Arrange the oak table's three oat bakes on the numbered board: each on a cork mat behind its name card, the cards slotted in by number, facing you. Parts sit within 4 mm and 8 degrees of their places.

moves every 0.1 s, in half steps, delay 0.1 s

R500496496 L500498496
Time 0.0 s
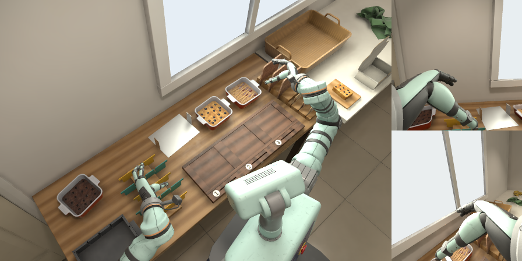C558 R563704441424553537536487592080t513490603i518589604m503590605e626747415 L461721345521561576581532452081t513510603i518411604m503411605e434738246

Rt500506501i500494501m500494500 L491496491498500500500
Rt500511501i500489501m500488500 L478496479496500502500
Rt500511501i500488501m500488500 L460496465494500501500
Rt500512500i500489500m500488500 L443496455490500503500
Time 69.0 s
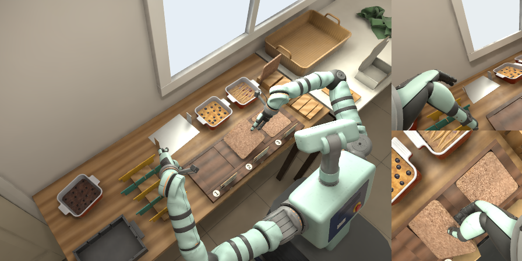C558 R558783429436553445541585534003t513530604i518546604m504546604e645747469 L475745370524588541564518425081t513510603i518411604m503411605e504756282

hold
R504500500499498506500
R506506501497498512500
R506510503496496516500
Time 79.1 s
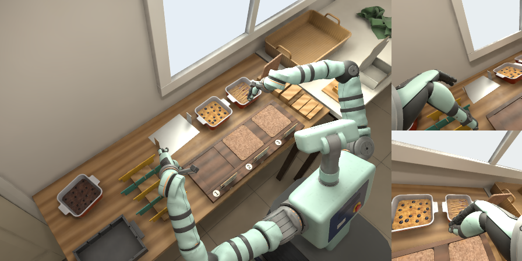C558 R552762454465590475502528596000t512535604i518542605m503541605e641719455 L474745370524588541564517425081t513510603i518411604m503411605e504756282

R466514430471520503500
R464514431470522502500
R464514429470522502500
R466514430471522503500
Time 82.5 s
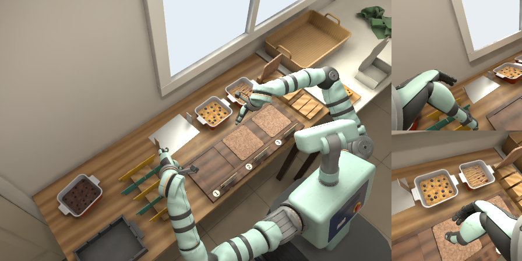C558 R540768432455578457521556580027t512520605i518559606m503560605e627725453 L474745370524588541564517425081t513510603i518411604m503411605e504756282

R540484569529480497500
R540484569530478498500
R540484569530478498500
R540482569528480499500
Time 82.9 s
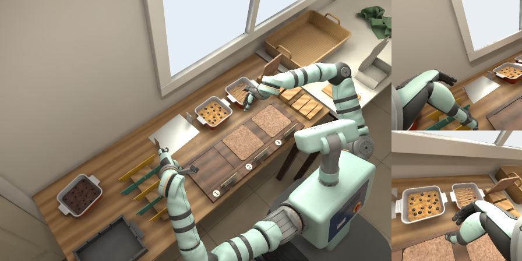C558 R548766446461586467509539592027t512520605i518559606m503560605e638722455 L474745370524588541564517425081t513510603i518411604m503411605e504757282

R542484569528480499500
R542484569530478498500
R540484569530478498500
R540484569528480499500
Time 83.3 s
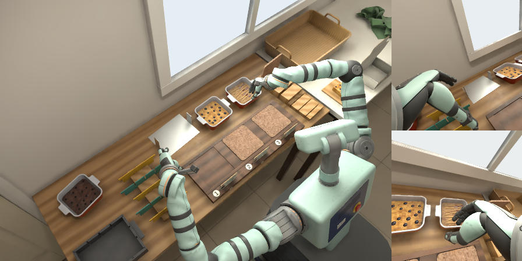C558 R558763465468593483491515599027t512520605i518559606m503560605e649721458 L475745370524588541564517425081t513510603i518411604m503411605e504757282

R542484569528478499500
R542486569530478498500
R542484569530480498500
R542484569528480499500
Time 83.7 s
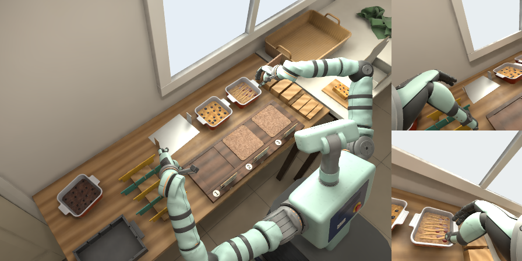C558 R567760481471596500474493596027t512520605i518559606m503560605e661724460 L475745370524588541564517425081t513510603i518411604m503411605e504757282

R542486567528478499500
R542488569530478500500e546520501
R542488569528478499500
R542488567528480499500
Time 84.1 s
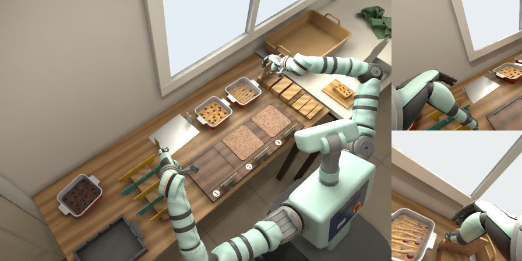C558 R576757498470594516458472587027t512520605i518559606m503560605e673729461 L475745370524588541564517425081t513510603i518411604m503411605e504757282

R542492567528480499500
R539498563526480499500
R534502554524482499500
R526508539518488500500
